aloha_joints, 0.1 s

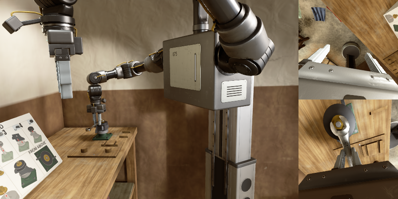R joints 39 80 -47 87 -81 -7 38, 373 -632 126, 0 0 -100, -81 58 0, 20. L joints 130 15 -128 77 -74 43 145, 594 219 439, 0 0 -100, 0 -100 0, 110. Torso joints 871. Base. Camera 621 732 489, -41 -90 -16, -91 42 -4
[2.264, 0.261, -2.237, 1.343, -1.298, 0.747, 2.527, 1.00, 0.673, 1.393, -0.822, 1.511, -1.420, -0.125, 0.672, 0.18, 0.871, 0.000, 0.000, 0.000]

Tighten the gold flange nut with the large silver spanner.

[2.266, 0.261, -2.237, 1.342, -1.300, 0.749, 2.526, 1.00, 0.805, 1.383, -0.957, 1.457, -1.412, -0.108, 0.808, 0.00, 0.870, 0.000, 0.000, 0.000]
